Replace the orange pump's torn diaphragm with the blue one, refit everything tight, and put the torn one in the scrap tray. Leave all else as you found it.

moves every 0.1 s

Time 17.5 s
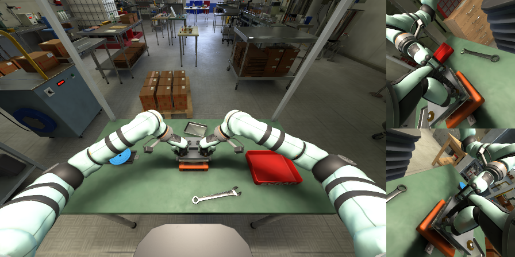C547 R516621325499600500400499501004t513527604i514551605m505537560e600586288 L490621325500600500400500500004t513472604i513448605m505463559e409593287 E500542

R499498499500484500500 L499498499500483500500e497506493
R499498499500479500500m500500497 L499498499500477500500m500500497
R499499499500476500500i503485494e485498510 L499498500501474500500
R499499499500475499500 L499498500501473500500
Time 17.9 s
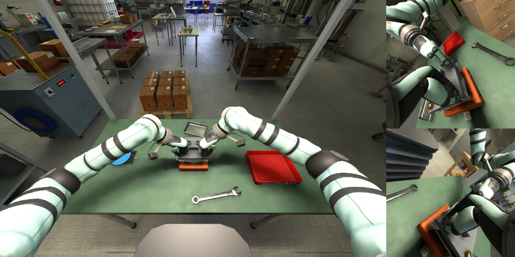C547 R516621325499600500404499471004t513527604i513551605m506537557e595585292 L490621325500600500405500468004t512472604i513448605m505463556e407596284 E500542

R499498499500474499500m500500498 L499498500500471500500t502487496m500500498
R500498499500469500500 L499499500500463500500e507510495
R500499499500463500500 L499498500500455500500
R499498499500457499500m500500498 L499498499500450500500m500499498e524516500
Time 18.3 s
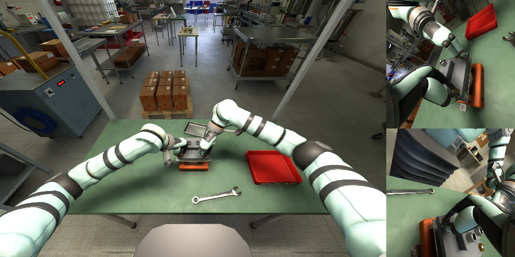C547 R516621325499600500429499429004t513527604i514551605m506537555e586581298 L490621326500600499436499423004t514472604i513448605m506463554e410600283 E500542

R499498500500453499500 L499499499501448501500
R500498499500455500500 L499499498501450501500
R500498499500461500500 L499499498501457500500
R499498499501477499500 L499499498501475500500
